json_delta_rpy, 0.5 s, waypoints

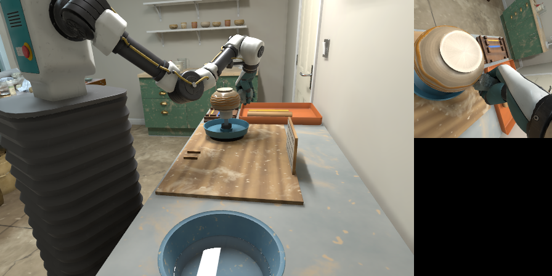R 555 -362 151, 6 -27 -96, 46 86 -21, 0, tips 15 47 121, 23 58 125, 4 57 125, -12 53 121, -27 55 109. Base. Camera -406 -890 412, 73 58 -36, 60 -80 -5

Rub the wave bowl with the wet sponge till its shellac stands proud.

{"arm": {"position": {"x": -5.9, "y": 5.9, "z": -33.2}, "rotation": {"roll": 3.8, "pitch": 7.9, "yaw": 1.0}, "thumb": {"thumb_x": 3.1, "thumb_y": 18.6, "thumb_z": -9.4}, "index": {"index_x": -2.4, "index_y": -16.7, "index_z": -6.8}, "middle": {"middle_x": 0.4, "middle_y": -7.7, "middle_z": -3.7}, "ring": {"ring_x": 0.1, "ring_y": -0.3, "ring_z": -0.1}}}
